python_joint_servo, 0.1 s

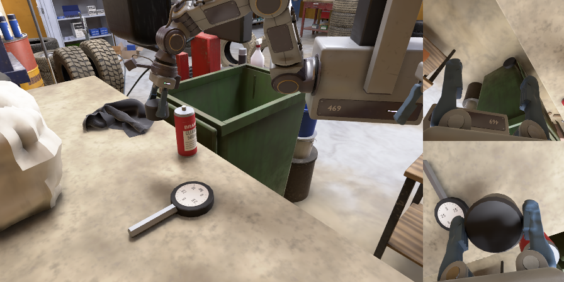R joints 150 9 -91 109 -50 -30 2, 201 -573 218, 23 -27 -94, -77 -64 0, 67. L joints 158 -14 43 72 38 -81 7, 368 -8 305, 0 0 -100, 0 -100 0, 72. Torso joints 578. Base. Camera 854 -291 527, -84 -17 -52, -18 98 -2
right.servo_j([2.622, 0.162, -1.592, 1.901, -0.881, -0.517, 0.040])
right.gripper.move(0.067)
left.servo_j([2.754, -0.236, 0.749, 1.258, 0.663, -1.410, 0.116])
left.gripper.move(0.072)
torso.move(0.578)
base.move(0.000, 0.000, 0.000)

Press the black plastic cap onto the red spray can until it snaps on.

right.servo_j([2.668, 0.105, -1.798, 2.082, -0.929, -0.549, -0.166])
right.gripper.move(0.062)
left.servo_j([2.754, -0.235, 0.751, 1.261, 0.664, -1.406, 0.117])
